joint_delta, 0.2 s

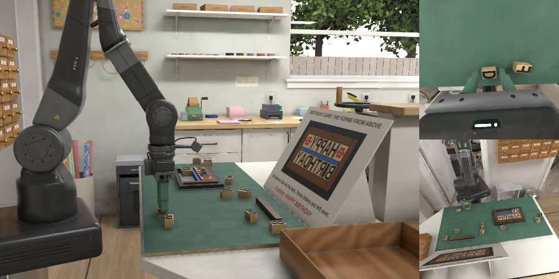R joints 19 25 122 0 33 -4, 316 -156 40, 0 0 -100, -25 -97 0, 46. Torso joints 482. Camera -27 -1054 355, 46 87 -16, 88 -47 0

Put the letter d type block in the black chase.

R500500500500499499481
